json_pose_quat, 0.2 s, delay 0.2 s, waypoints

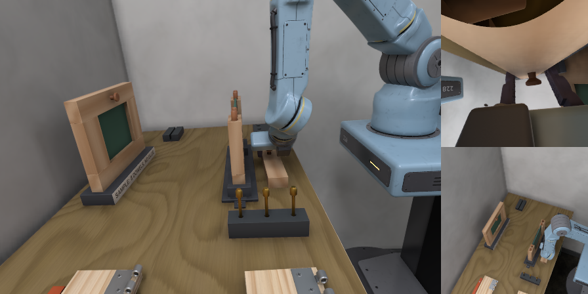R 395 33 33, 1 -65 -76, 100 2 -1, 46. Base. Camera 487 703 328, 10 -92 -37, -99 -7 -9
{"arm": {"position": [0.395, 0.033, 0.033], "rotation": [0.245, 0.655, 0.672, -0.243], "gripper": 0.046}, "base": [0.000, 0.000, 0.000]}

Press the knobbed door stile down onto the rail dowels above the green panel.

{"arm": {"position": [0.395, 0.033, 0.042], "rotation": [0.245, 0.660, 0.669, -0.238], "gripper": 0.036}}
